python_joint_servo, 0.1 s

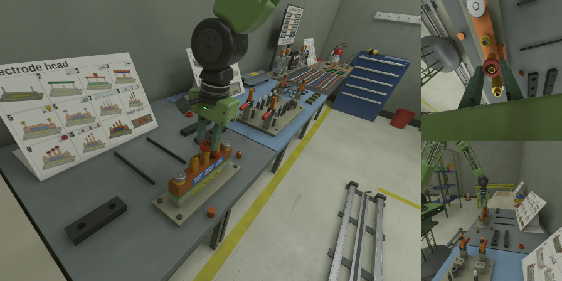R joints -11 32 119 0 28 98, 716 122 146, 0 0 -100, 100 4 0, 34. Torso joints 683. Base. Camera 460 468 446, 49 -68 -55, -76 -64 12
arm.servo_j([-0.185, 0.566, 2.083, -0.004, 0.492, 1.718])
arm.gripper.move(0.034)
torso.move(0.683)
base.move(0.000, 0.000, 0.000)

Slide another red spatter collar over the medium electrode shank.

arm.servo_j([-0.185, 0.588, 2.095, -0.004, 0.458, 1.718])
arm.gripper.move(0.000)
